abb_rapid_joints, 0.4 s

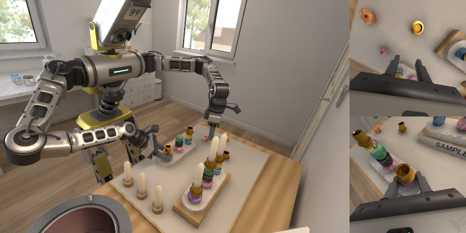R joints 63 43 -97 123 -164 42 57, 409 -5 869, 52 60 -61, 76 -65 0, 45. L joints 94 34 -99 83 -86 84 71, 511 175 937, 0 0 -100, 39 -92 0, 43. Torso joints 409. Base. Camera 782 -468 1372, -53 70 -47, 77 63 7
T_ROB_R: MoveAbsJ [62.5,42.7,-96.7,122.8,-163.6,41.8,57.0], vmax, fine, tool0;
T_ROB_R: g_MoveTo 44.6;
T_ROB_L: MoveAbsJ [94.0,34.4,-99.4,83.2,-85.9,83.6,71.1], vmax, fine, tool0;
T_ROB_L: g_MoveTo 42.8;
Set_torso [409.0];
Set_base [0.0,0.0,0.0];

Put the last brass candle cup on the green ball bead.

T_ROB_R: MoveAbsJ [62.6,42.6,-96.8,122.7,-163.4,41.9,57.0], vmax, fine, tool0;
T_ROB_R: g_MoveTo 34.6;
T_ROB_L: MoveAbsJ [91.6,30.2,-99.4,71.4,-85.8,82.2,80.3], vmax, fine, tool0;
